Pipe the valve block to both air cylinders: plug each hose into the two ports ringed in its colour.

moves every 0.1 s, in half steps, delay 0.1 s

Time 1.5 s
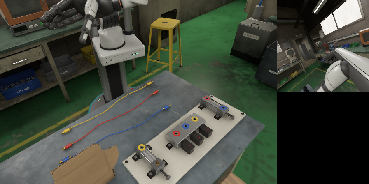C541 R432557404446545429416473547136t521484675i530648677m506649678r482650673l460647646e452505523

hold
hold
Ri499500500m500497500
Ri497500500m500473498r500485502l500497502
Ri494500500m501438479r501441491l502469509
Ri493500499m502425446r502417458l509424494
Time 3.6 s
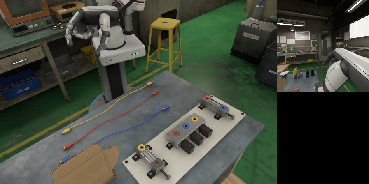C541 R446575401473566430413452488048t522517677i522610674m509562606r486557594l470556585e447504534

R541548498531450511500t500510485i502490486
R544548501529450510500t500507486i502490493
R546548503529448510500i501490499
R546550505527446510500t501507492i500494500
R547548509525448508500t502512494i500496500
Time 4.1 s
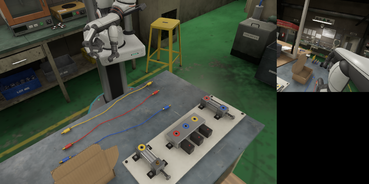C541 R459590402495582444436454438027t522529660i524593657m509561606r486557594l470556585e443504543

R549550513523446508500
R550550516523444508500t501507499
R550552520521446507500t500502500
R553552524519444507500t500501500
R552554528519444505500t500498499i500498499
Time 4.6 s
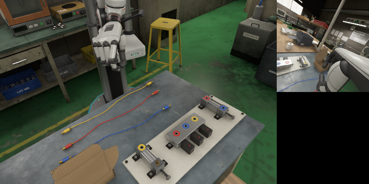C541 R474605407511593465480467408013t524542655i524591657m509561606r486557594l470556585e443505546

R550554530518446501500t501502499i501495498m500500498r500501498l500500499
R551554534520444499500t501502500i500499500m500501500r500501500l500499500
R549560538522444499500t500503499i500498499m500501500r500500499l500500499
R543566539523446497500t500501501i500502501m500500501r500500501l501500500
R539576538525446494500i500501500m500500501
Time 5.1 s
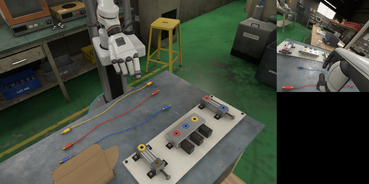C541 R489622418520598492531486406011t524544654i525589656m509562605r486557593l469555584e446504536

R533584537526448490500
R524588530524458489500
R515584520518474491500
R508568511511488494500
R503546505
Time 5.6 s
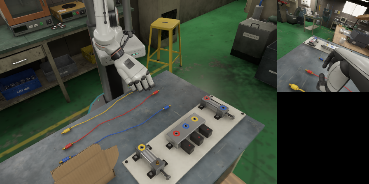C541 R497644427524595520563500423011t524544655i525590656m509562605r486557594l470555584e449508508

R500526502500500498500
R500510502
R500502502
hold
hold
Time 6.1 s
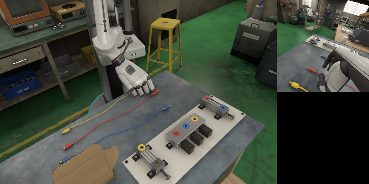C541 R497649428525594521564500423011t524544655i525590656m509562605r486557594l470555584e450510502

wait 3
R498498502
hold
hold
R500500502
R505504507
R514510512
R526516516500502500500
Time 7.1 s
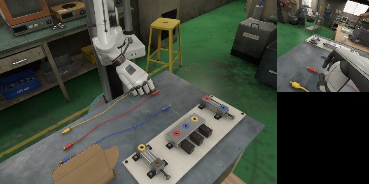C541 R498650429525594521564500423011t524544655i525590656m509562605r486557594l470555584e450510502

R532520519500504500500
R526518518
R516512513498502500500
R507504505
hold
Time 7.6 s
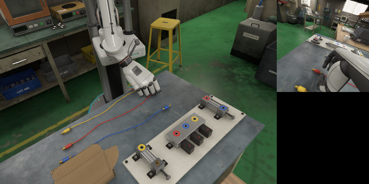C541 R504655432525595520562500421011t524544655i525590656m509562605r486557594l470555584e453511501

R500500502
hold
hold
hold
R508514503
R516528504
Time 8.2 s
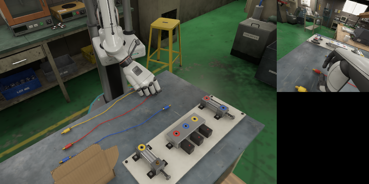C541 R505655432525595520562500421011t524544655i525590656m509562605r486557594l470555584e453511500

R516532504
R512526504
R505518505
R501512504
hold
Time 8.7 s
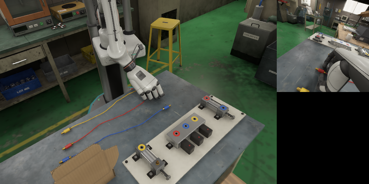C541 R508662433525595520562501421011t524544655i525590656m509562605r486557594l470555584e456514494

R500504502t500499500
hold
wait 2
R499500504t500504501i500496501
R501496504
Ri500496500
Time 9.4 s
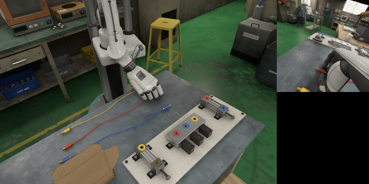C541 R508663433525595520562500421008t525545654i525588656m509562605r486557594l470555584e456514494

Rt500503500i501495500
Ri501495500
Rt499503500i500495500
Rt499503500i500495500
Rt500504500i500495500
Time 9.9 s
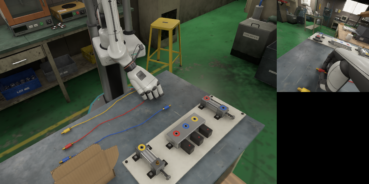C541 R509663434525595520562500421001t524550655i526582657m509562605r486557594l470555584e456514494

Rt500501499i500498498
Rt501504497i501495496m500500496r500500497l500501497
Rt501508495i502492494m500499495r500500496l501500496
Rm500500495r500500496l501501496
Rt501509496i501492497m500500495r500500496l501501496
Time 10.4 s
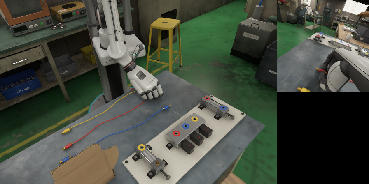C541 R509663434525595520562500421000t524551654i526579655m509561601r486557590l470556581e456514494

Rm500500496r500500496
Rm500500496r500501496l500501497
Rm500500496r500501496l500501497
Rm500500496r500501496l500501497
Rm500500496r500501496l500501497
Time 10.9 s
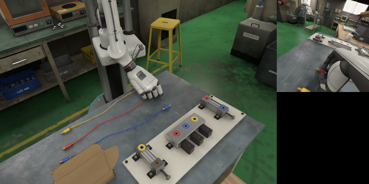C541 R509663434525595520562500421000t524551654i526579656m509562594r486558584l470558576e456514494

R498496502t502512495i502490495m500501497
R498480502t504520490i504482490m500502499r499502499
R498462502t504526485i505476485m500502499r499502499
R498440502t504526485
R498420502t504528485i505475485m500501499r500501499l500501499
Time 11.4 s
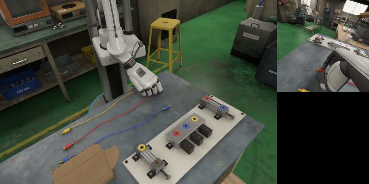C541 R508657434525595520562500421000t524552654i526578656m509564590r486560581l469559573e455512498

R500398502
R504384499i505475484m500500499r500501499
R524386489
R543400480498494500500
R555428474484482496500
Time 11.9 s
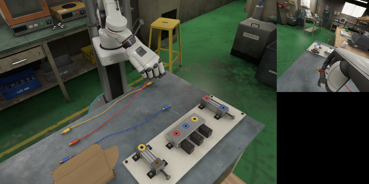C541 R512629432526595519562499421000t524552655i526578656m509564589r486561580l469560572e450505519

R556462478471470492500
R551484481465466489500
R547492481461468488500
R543496484461472490500
R543500486459476492500
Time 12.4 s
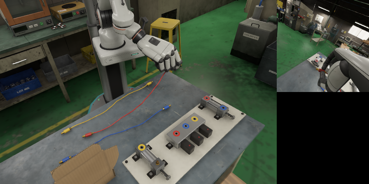C541 R526621425529596499579475444000t524552655i526578656m509564589r486561580l469560572e452506518

R540500488456478495500
R536500487456482497500
R538500490454484499500
R536502489453486501500
R538502490453486505500
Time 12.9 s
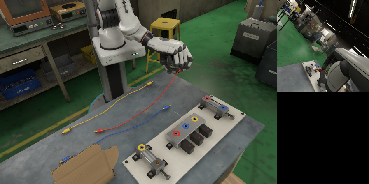C541 R538620420533588466587458475000t524552655i526578656m509564589r486561580l469560572e455507515

R538502490452488507500
R538502490454492511500
R538502490454492513500
R540502490451492515500
R543504486451494519500
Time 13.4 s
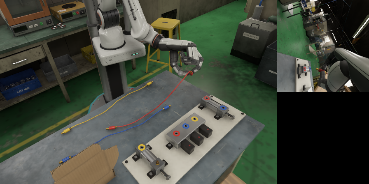C541 R549620415529569434593463502000t524552655i526578656m509564589r486561580l469560572e461508512

R547506485452496523500
R547508485454498525500t505527483
R551518483453498527500
R552528479457498528500
R543546482470500522500
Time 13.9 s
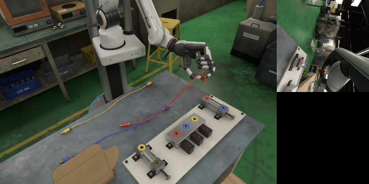C541 R562623408518541410598491516000t525552655i526578656m509564589r486561580l469560572e472513506

R530556488486500510500
R515550494495500503500
R502534498
R498518502
R498506502t504524486i504479487m500500499r499501499l500500499
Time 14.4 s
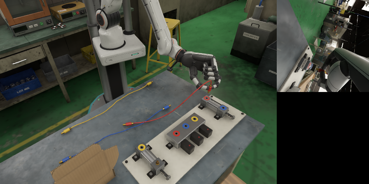C541 R568635406515533407599500516000t525552655i526578656m509564589r486561580l469560572e485521498

R498498502500498500500t503520489i503482490m500501497r499501497l500501498
R498498502t503516491i503486492l500501498
Rt502513493i500489494
Ri499488494m500500501r500501500l501499501
hold
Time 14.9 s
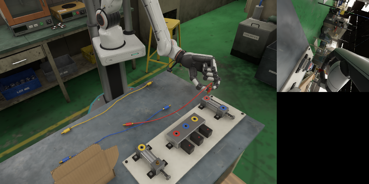C541 R568635406515533407599500516000t525552655i527579657m509565586r485562577l468561570e485522498

Ri502489494m500499502r500500501
hold
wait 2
R496496501
hold
hold
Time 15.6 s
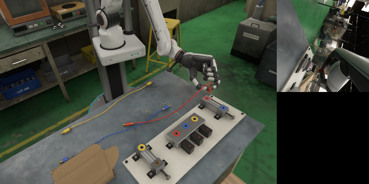C541 R568635406515533407599500516000t525552655i526579657m509564588r486562579l468560571e485522498

hold
R495504503498500500500
R493512505
R491520505498500500500
R491520505496500497500
R493520503
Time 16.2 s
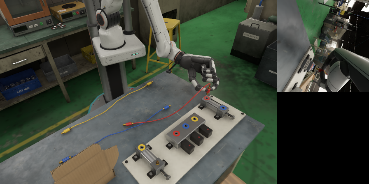C541 R567638406516532406599501517000t525552655i526579657m509564588r486562579l468560571e486523496

R496516501t503514493i502487493r500500501l501500501
R498510502
R498504502t502513493i502488494
R500502500t502513493
R501500496
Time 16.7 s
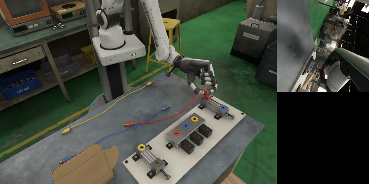C541 R566642407516531406599500516000t525552655i526579657m509564588r486562580l469560572e489526494

R501500496
R501500496
R498502500
R493504505
hold
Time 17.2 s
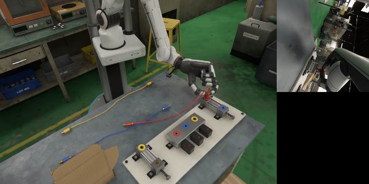C541 R567642406516531406599500516000t525552654i526579657m509564588r486562580l469560572e489527493

Rt503516492i503486492
Rt503519490i504483490
Rt503521488i504480488
Rt504525485i505477485
R495506503500500498500t505527484i506475483
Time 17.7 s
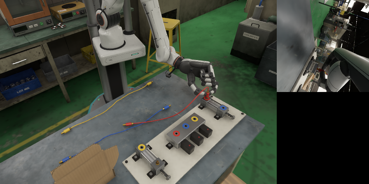C541 R567643406516530406599500517000t525552654i526579657m509564588r486562580l469560572e489527493

R493512505501500494500
R493518505503500492500
R493522505503500492500
R493522505501500492500
R491526505503500492500
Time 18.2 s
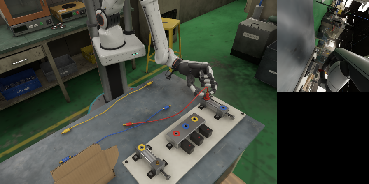C541 R567644406518530406598494517000t524552655i526579657m509564588r486562580l469560572e490529491

R491530505503502492500t505527484i506474482
R493530505503502492500
R493528503
hold
hold
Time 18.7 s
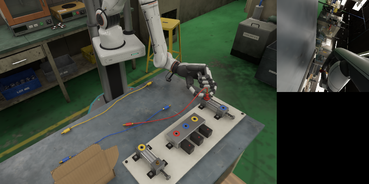C541 R566646406520529406598487517000t519553654i526579658m509564588r486562580l469560572e492532489

hold
hold
R493512505501500504500t509524486i506475482r500500499
R495508505501500508500t508520489i505478485
R495504505501500508500t508517491i504481488
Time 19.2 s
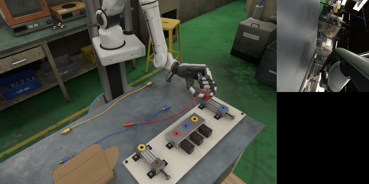C541 R566647406519530406598488516000t519553654i526579658m509564588r486561580l469560572e492532489

R495498503501500508500t507515492i503483489
R495494503499500508500t507513493i503485490
R493496505499502508500t504512494i497486491
R491502505501500508500
Rt502511494i501486491
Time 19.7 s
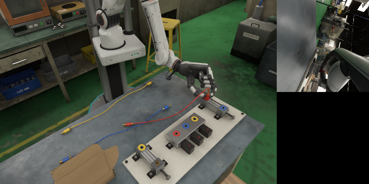C541 R567646407517531406599495516000t523553654i527580658m509564588r486561579l469560572e491530491

Rt502511494i503487492
hold
hold
R495496503t501508496i502490495
R495498505t500503499i500497499
Rt500499500i499500500
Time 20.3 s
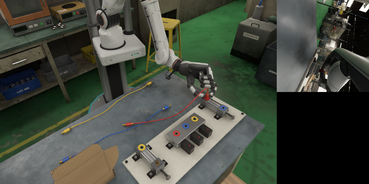C541 R566646407517531406599497517000t524552655i527580658m509564588r486561579l469560572e491529492

R495498507i499502500
R495496507t500498499i500502499
R497496510t500497500i500502499
R495494521t500494500i499506499m500499503r500499502l500499502
R492486537t501492500i499508499m500499508l500500504
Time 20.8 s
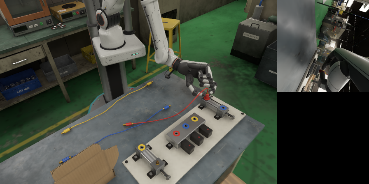C541 R566646409517531406599497516003t523550654i526583657m509564589r486561579l469560572e491528492

R488468551t501495500m500499508r500497508l501498505
R485450556500498498500m500500509r500498505l502497508
R477422555500484486500m500500508r500498509l501498505
R465406543502472474500m500499507r500499507
R439430513506470473500m500500503r500498504l500500502
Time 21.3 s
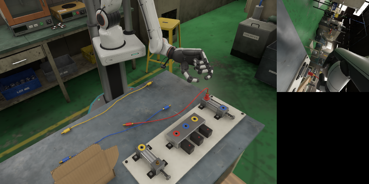C541 R562632423527530408596490525012t524543654i525590657m509562602r486558590l469557581e483519502

R418466483512474475500m500500502r500500502l500500502
R410490466517474478500
R415508461521472481500l501499502
R419516457520470485500r500500501
R418520455520462489500
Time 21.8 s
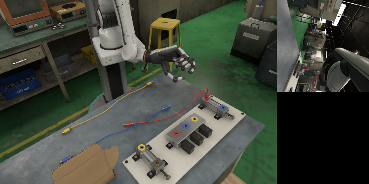C541 R543626419556534424582465545012t524544654i525591657m509562605r486557593l470556584e465517493

R416520453517456493500
R418520455514450502500
R425518458506446511500
R433516460501446520500
R443514465496448528500
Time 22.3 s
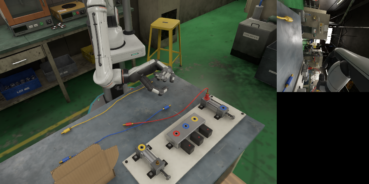C541 R524631409582541460555459572012t524544654i525591657m509562605r486557594l470555584e451531472

R448510468493452535500
R454506469490458539500
R458504469489460543500
R461506474489462547500
R463504474489466549500
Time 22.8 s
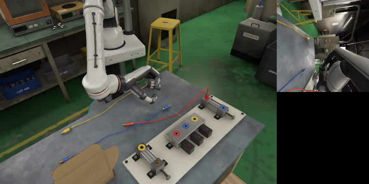C541 R511635402575566492529479594012t524544654i525591657m509562605r486557594l470555584e451541463

R465504477488470551500
R465504477488472553500
R467504479490474555500
R465506478490478555500
R465510477487480557500
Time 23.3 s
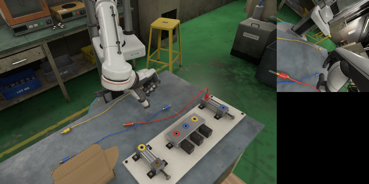C541 R500638397537593501506496600012t524544654i525591657m509562605r486557594l470555584e460547460

R463512476487482559500
R463514476487484559500
R463522476487486557500
R463530474487488557500
R468542471489492545500
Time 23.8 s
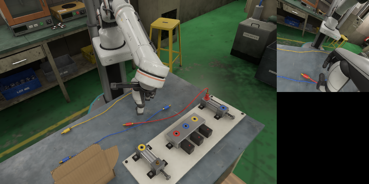C541 R488643390486599494489505599012t524544654i525591657m509562605r486557594l470555584e472556458

R474550472492496527500
R481546477496498516500
R492536485497498506500
R499520492
R498506498
